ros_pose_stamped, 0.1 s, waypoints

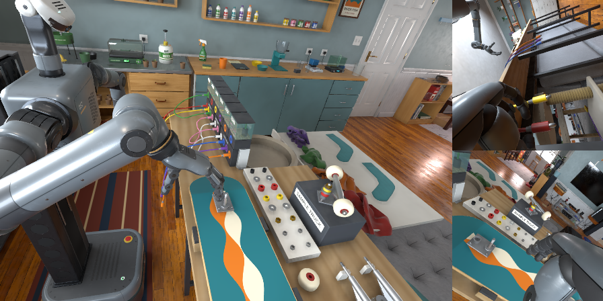R 444 -421 1175, 0 0 -100, 100 0 0, 96, tips 17 -13 122, 29 106 123, 6 107 125, -18 107 121. L 341 464 749, 97 -10 -23, 1 93 -37, 12, tips 17 -26 107, 26 -66 109, 6 -44 75, -13 -40 67. Base. Camera 393 -826 1570, 24 79 -56, 97 -21 12
right_pose: {position: {x: 0.4444, y: -0.4209, z: 1.1747}, orientation: {x: 0.707, y: 0.707, z: -0.002, w: 0.001}}
right_gripper: {position: 0.0960}
right_thumb: {thumb_x: 0.0169, thumb_y: -0.0127, thumb_z: 0.1219}
right_index: {index_x: 0.0291, index_y: 0.1060, index_z: 0.1235}
right_middle: {middle_x: 0.0056, middle_y: 0.1070, middle_z: 0.1246}
right_ring: {ring_x: -0.0180, ring_y: 0.1068, ring_z: 0.1211}
left_pose: {position: {x: 0.3406, y: 0.4642, z: 0.7494}, orientation: {x: -0.111, y: 0.776, z: -0.152, w: 0.601}}
left_gripper: {position: 0.0122}
left_thumb: {thumb_x: 0.0170, thumb_y: -0.0264, thumb_z: 0.1074}
left_index: {index_x: 0.0257, index_y: -0.0661, index_z: 0.1087}
left_middle: {middle_x: 0.0056, middle_y: -0.0442, middle_z: 0.0751}
left_ring: {ring_x: -0.0131, ring_y: -0.0402, ring_z: 0.0666}
base: {forward: 0.0000, left: 0.0000, turn_left: 0.000}

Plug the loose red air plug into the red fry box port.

right_pose: {position: {x: 0.4443, y: -0.4209, z: 1.1746}, orientation: {x: 0.707, y: 0.707, z: 0.000, w: 0.000}}
right_thumb: {thumb_x: 0.0168, thumb_y: -0.0127, thumb_z: 0.1219}
left_pose: {position: {x: 0.3442, y: 0.4641, z: 0.7471}, orientation: {x: -0.110, y: 0.780, z: -0.154, w: 0.597}}
left_gripper: {position: 0.0124}
left_thumb: {thumb_x: 0.0171, thumb_y: -0.0261, thumb_z: 0.1075}
left_index: {index_x: 0.0254, index_y: -0.0662, index_z: 0.1086}
left_ring: {ring_x: -0.0134, ring_y: -0.0399, ring_z: 0.0667}
base: {forward: -0.0001, left: 0.0000, turn_left: 0.000}
